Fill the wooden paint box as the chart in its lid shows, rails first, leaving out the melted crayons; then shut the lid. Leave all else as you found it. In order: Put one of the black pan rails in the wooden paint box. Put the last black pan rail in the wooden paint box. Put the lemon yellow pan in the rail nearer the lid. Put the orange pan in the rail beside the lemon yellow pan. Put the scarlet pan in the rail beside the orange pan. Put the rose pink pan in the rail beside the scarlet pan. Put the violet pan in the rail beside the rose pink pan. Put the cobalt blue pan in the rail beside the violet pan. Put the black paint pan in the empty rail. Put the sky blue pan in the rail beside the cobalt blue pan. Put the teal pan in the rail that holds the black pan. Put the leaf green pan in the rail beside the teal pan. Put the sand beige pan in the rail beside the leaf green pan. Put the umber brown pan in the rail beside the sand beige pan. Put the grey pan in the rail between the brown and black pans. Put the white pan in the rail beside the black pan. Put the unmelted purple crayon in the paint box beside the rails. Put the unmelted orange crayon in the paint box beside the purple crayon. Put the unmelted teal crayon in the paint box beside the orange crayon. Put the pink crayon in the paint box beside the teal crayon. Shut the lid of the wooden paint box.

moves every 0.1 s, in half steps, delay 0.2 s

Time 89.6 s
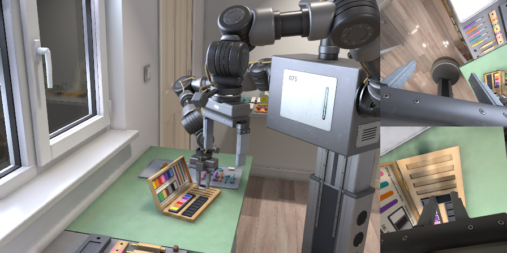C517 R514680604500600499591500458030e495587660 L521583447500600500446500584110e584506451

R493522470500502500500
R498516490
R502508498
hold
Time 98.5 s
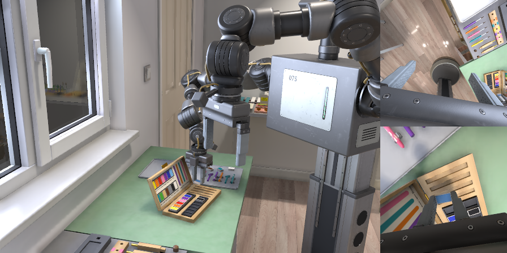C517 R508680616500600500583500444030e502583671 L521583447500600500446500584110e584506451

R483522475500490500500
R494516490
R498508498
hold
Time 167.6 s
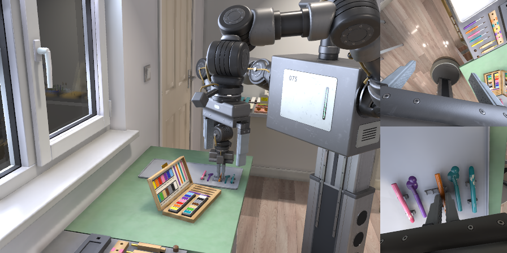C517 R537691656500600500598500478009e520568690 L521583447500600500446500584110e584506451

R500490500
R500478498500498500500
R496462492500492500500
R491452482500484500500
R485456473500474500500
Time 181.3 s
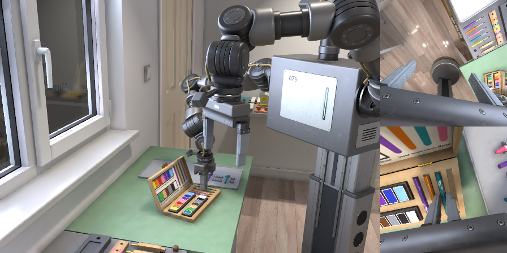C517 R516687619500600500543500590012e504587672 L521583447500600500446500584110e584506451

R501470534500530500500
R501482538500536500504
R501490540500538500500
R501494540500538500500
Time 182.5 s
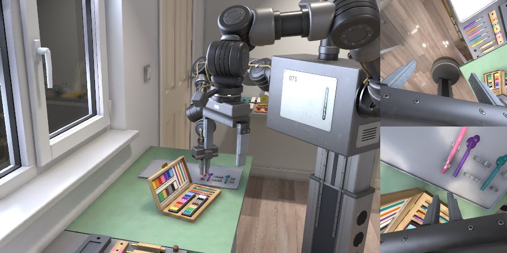C517 R517680641500600500591500541016e516568687 L521583447500600500446500584110e584506451

R501500540500536500500
R501502540500536500500
R499504540500538500500
R499506540500538500500
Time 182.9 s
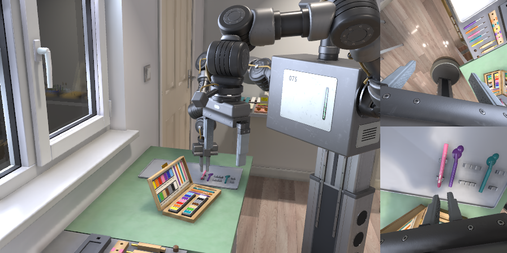C517 R517679649500600500599500516016e520563690 L521583447500600500446500584110e584506451

R501510538500536500500
R501514534500532500500
R501520530500526500500
R501522520500518500500
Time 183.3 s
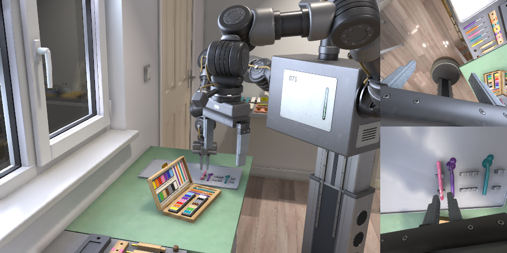C517 R517681657500600500599500490016e522559692 L521583447500600500446500584110e584506451

R500522512500510500500
R500516504500506500500
R500508500
hold
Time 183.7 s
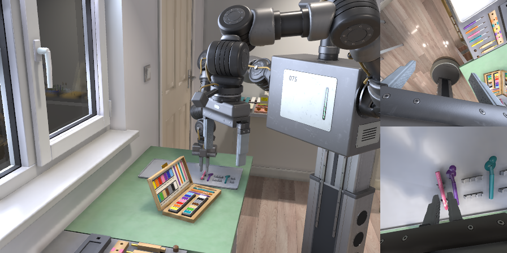C517 R517686661500600500598500478016e522560692 L521583447500600500446500584110e584506451

hold
R500512500
R498524500
R498526502
R498518500
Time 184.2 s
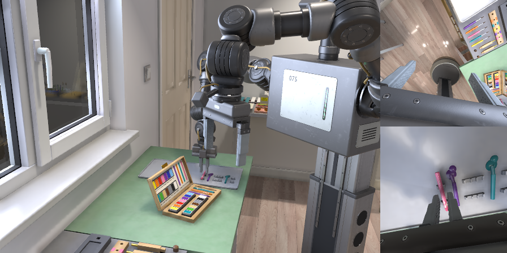C517 R517687660500600500597500477016e521562691 L521583447500600500446500584110e584506451

R500508500
R500502500
hold
R500500500500500500492
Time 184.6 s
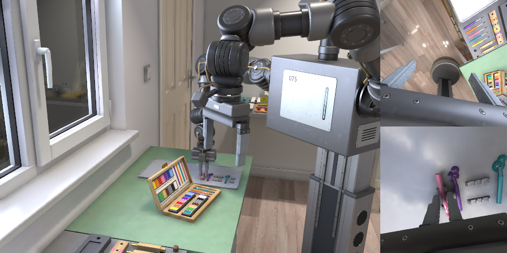C517 R516691661500600500597500478016e520565690 L521583447500600500446500584110e584506451

hold
hold
hold
R502498500
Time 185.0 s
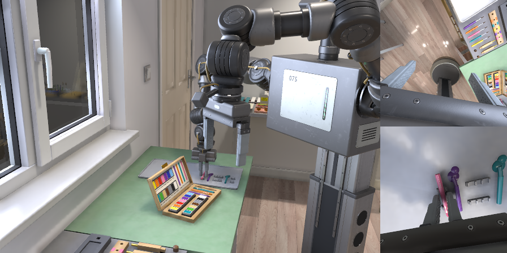C517 R516691661500600500597500477009e520565690 L521583447500600500446500584110e584506451

R502490500
R500478498
R500464492500492500500
R501454484500484500500
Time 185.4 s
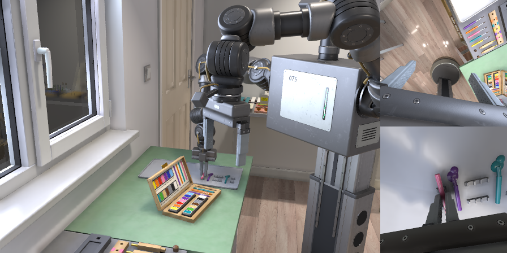C517 R517690661500600500597500478009e520565690 L521583447500600500446500584110e584506451

R501458476500474500500
R501470468500466500500
R501482464500462500500
R503490464500462500500
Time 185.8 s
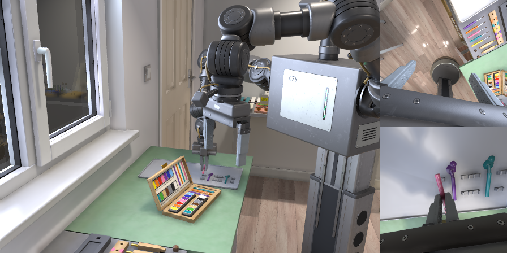C517 R517682657500600500600500491009e522559692 L521583447500600500446500584110e584506451

R503494466500462500500
R503496464500462500500
R501498464500462500500
R501498464500462500500
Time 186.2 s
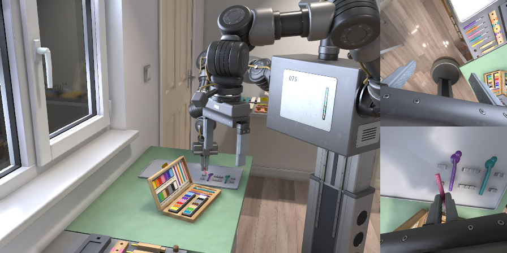C517 R517680650500600500598500518009e521561691 L521583447500600500446500584110e584506451

R501500464500464500500
R503500464500464500500
R503500464500462500500
R503500466500462500500
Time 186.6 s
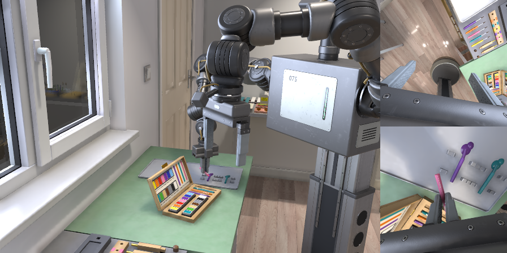C517 R517679643500600500590500543009e518566689 L521583447500600500446500584110e584506451

R503500464500462500500
R503502464500464500500
R503504464500464500500
R503506464500462500500e475526475
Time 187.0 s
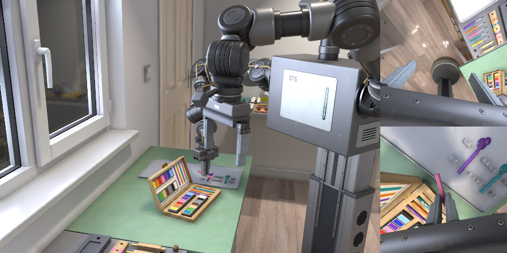C517 R518679635500600500576500565009e515571686 L521583447500600500446500584110e584506451

R501508466500462500500
R501510466500466500500
R503516472500470500500
R501518478500476500500
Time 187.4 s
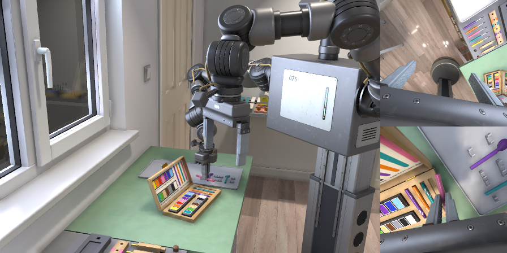C517 R518681628500600500556500583009e510576681 L521583447500600500446500584110e584506451

R502520486500484500500
R500518492
R500512498500498500500
hold
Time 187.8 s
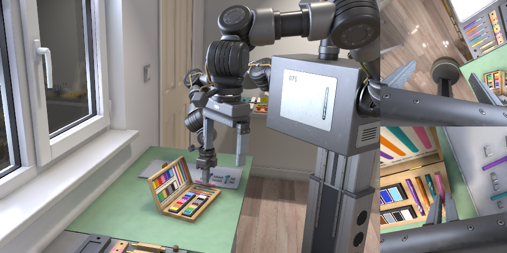C517 R518685624500600500543500590009e507582677 L521583447500600500446500584110e584506451

R502500500
hold
hold
R502504500
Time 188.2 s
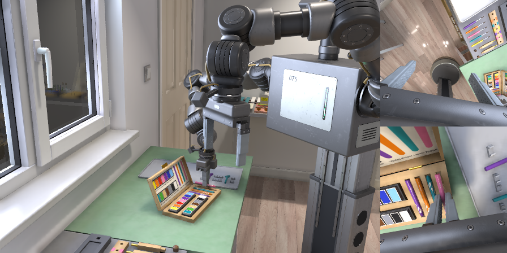C517 R518686624500600500543500590009e507583676 L521583447500600500446500584110e584506451

R504506498
R504510498
R502510500
R500510500
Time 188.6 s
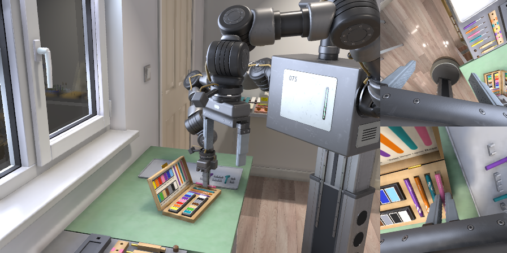C517 R518686624500600500543500590009e507583676 L521583447500600500446500584110e584506451

R500508500
R500508500
R500506500
hold
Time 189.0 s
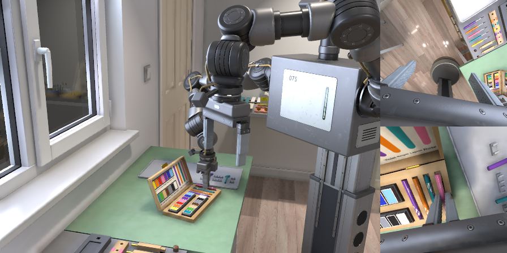C517 R519689624500600500543500590009e507585676 L521583447500600500446500584110e584506451

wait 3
R502498500500500500504
hold
R500498500
R500490500
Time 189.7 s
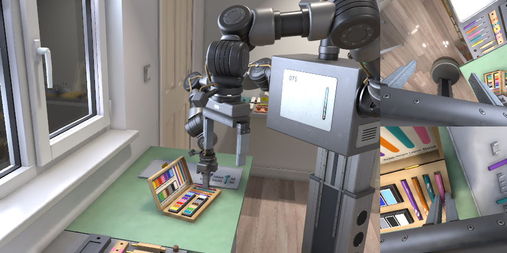C517 R519689624500600500543500590009e507585676 L521583447500600500446500584110e584506451

R498478500
R492458498
R480440493498500498500
R460426487498500494500
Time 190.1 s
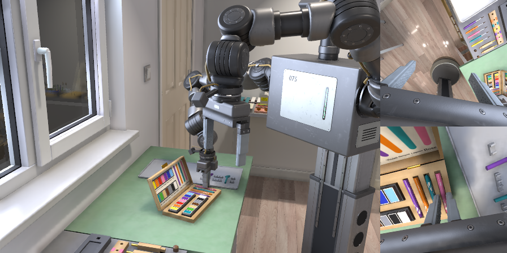C517 R518686624500600500543500590013e507584676 L521583447500600500446500584110e584506451

R441422482498500492540
R427422479496500490540
R419426477496500490540
R415430475496500490532
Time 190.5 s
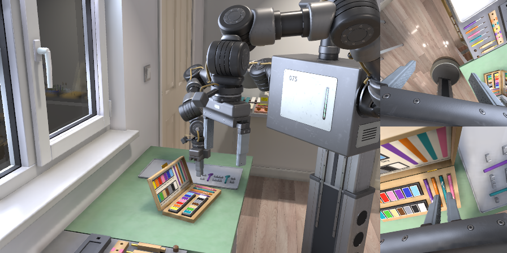C517 R509671621504600498543500590015e506577677 L521583447500600500446500584110e584506451

R415436473496500490500
R413446473496500488500e469488467
R413458473496500488500e465484461
R421470475496500490500e465482459
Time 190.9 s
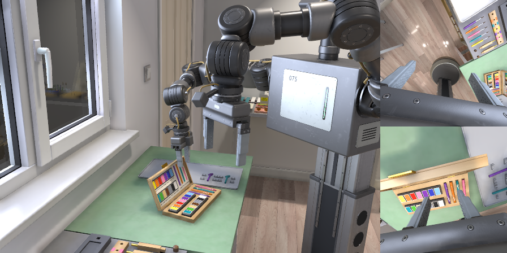C517 R492657616511599494543500590054e503572675 L521583447500600500446500584110e584506451

R435482480496500492500e467484461
R456492488e479488473
R472496493498500498500e483490481
R488500496
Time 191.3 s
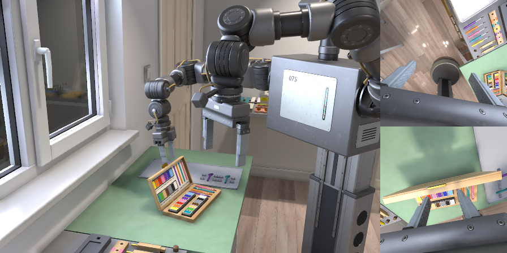C517 R477652612518598491543500590054e496569668 L521583447500600500446500584110e584506451

hold
hold
R502500500
hold
R500508500
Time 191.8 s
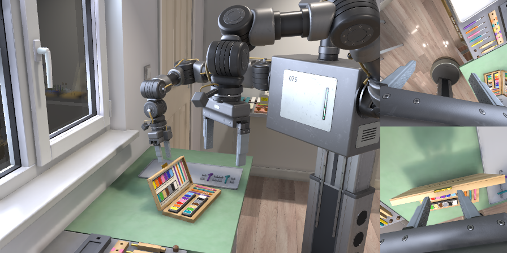C517 R475652611519598491543500590054e494568665 L521583447500600500446500584110e584506451

R500526500e496502494
R500534500e496500492
R500530500e494504492
R500518502
hold
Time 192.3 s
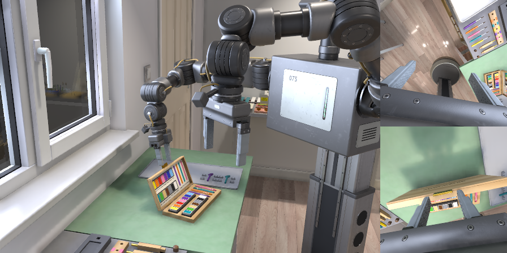C517 R475656611519598491543500590054e494568664 L521583447500600500446500584110e584506451

hold
hold
R500500500500500500484
hold
